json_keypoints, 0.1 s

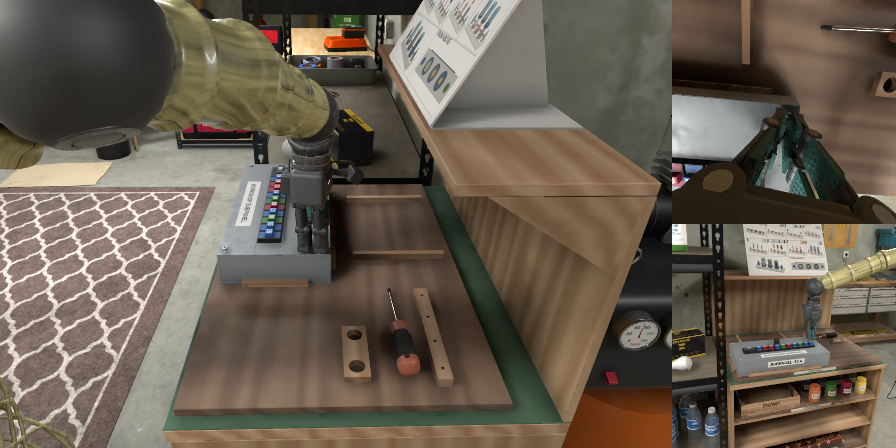R 760 -168 96, 0 0 -100, -59 -81 0, 7. Camera 472 -843 558, 38 77 -50, 90 -44 1
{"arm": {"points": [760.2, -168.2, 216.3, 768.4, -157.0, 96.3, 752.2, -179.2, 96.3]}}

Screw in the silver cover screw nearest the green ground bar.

{"arm": {"points": [767.0, -163.8, 213.9, 776.2, -159.1, 94.0, 758.1, -168.5, 93.9]}}
